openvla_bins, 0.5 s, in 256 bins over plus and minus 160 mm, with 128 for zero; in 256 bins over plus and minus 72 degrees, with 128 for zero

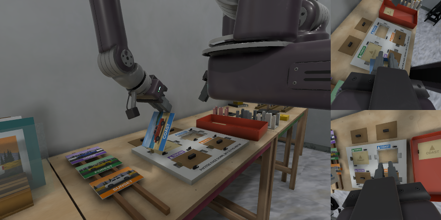R 171 -53 781, -40 85 33, 64 0 77, 15. L -3 -8 563, 49 46 74, 81 6 -58, 18. Base. Camera 300, -3 -98 -20

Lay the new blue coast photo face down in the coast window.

98 100 79 96 120 142 42 151 95 158 157 138 107 29 128 128 128
